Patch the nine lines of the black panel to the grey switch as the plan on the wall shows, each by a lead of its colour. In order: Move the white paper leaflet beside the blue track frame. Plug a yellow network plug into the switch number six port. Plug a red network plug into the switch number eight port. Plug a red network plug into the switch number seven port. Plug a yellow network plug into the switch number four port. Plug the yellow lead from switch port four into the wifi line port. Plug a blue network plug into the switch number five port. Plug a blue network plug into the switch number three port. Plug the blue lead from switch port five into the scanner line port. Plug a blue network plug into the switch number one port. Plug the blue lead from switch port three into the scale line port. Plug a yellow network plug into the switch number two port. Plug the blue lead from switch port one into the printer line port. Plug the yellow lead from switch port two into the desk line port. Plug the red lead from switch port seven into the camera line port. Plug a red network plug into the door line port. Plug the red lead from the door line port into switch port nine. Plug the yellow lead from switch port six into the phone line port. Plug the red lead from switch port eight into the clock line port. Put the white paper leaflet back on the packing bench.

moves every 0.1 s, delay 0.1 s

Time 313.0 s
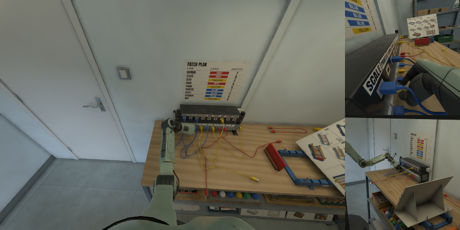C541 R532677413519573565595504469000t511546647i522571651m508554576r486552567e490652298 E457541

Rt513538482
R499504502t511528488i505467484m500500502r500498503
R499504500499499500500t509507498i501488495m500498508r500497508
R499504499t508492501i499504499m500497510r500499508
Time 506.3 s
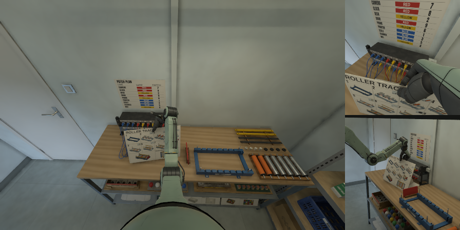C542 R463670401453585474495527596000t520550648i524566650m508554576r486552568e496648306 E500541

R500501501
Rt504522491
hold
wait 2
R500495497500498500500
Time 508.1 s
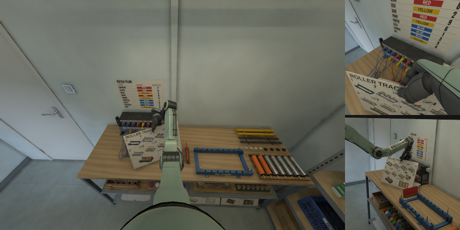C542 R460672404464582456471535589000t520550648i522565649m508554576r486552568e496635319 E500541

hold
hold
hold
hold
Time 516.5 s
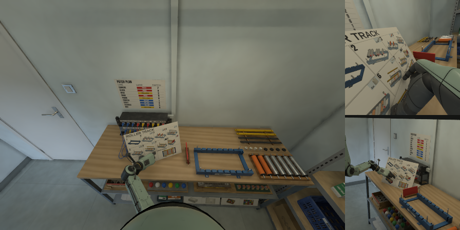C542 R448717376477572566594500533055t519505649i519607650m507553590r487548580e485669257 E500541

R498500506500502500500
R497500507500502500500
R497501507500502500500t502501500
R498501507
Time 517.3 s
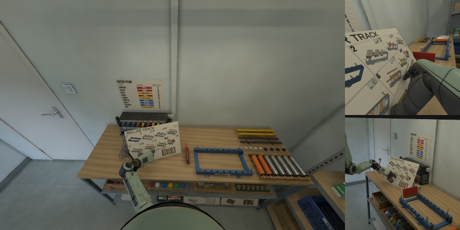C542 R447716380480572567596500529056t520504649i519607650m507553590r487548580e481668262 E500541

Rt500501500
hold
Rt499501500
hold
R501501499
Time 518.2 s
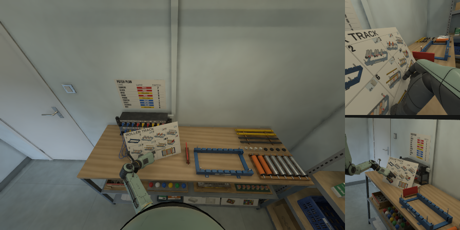C542 R448717378480572567596500529055t519506649i520607650m507553590r487548580e482668260 E500541

R502498493i499500500
R504497488
R506494481
R508486475
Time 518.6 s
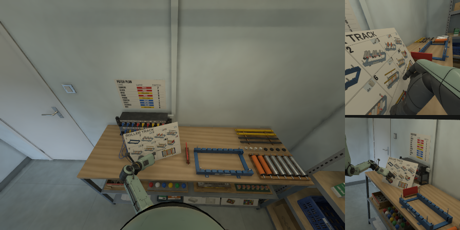C542 R449716374480572567596500529056t519505649i519607650m507553590r487548580e485669257 E500541

R509477472
R507476477
R504480486
R501488494
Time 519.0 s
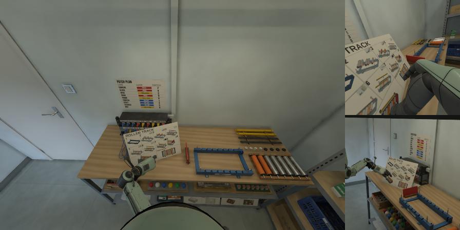C542 R452708363480571567596500529056t519505649i519607650m507553590r487548580e491671248 E500541

hold
R500500501
hold
hold
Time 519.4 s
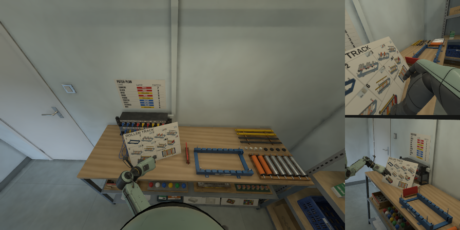C542 R453705362480572567596500529056t519505649i519607650m507553590r487548580e492671246 E500541

hold
R500500500
hold
hold
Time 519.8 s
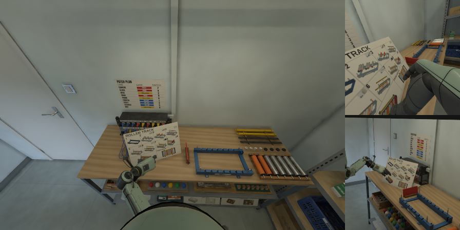C542 R453704362480571567596500529056t519505649i519607650m507553590r487548580e492671247 E500541

hold
hold
hold
hold
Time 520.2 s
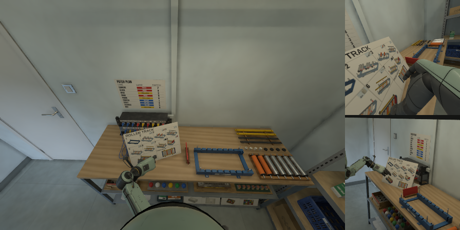C542 R453704362480571567596500529056t519505649i519607650m507553590r487548580e492671247 E500541

done
